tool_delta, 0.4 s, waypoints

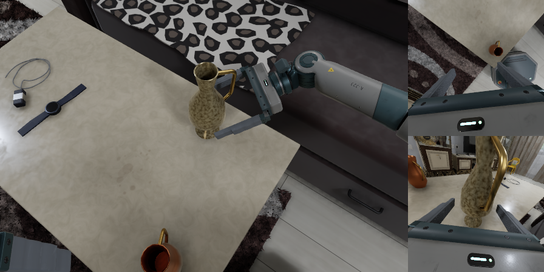R 9 621 387, -91 34 -24, -25 0 97, 128. L -236 337 4, 0 100 0, 99 0 17, 128. Camera 1206, -2 89 45, 100 2 0

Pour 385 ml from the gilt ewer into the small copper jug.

R499499531500500500500 L500500500
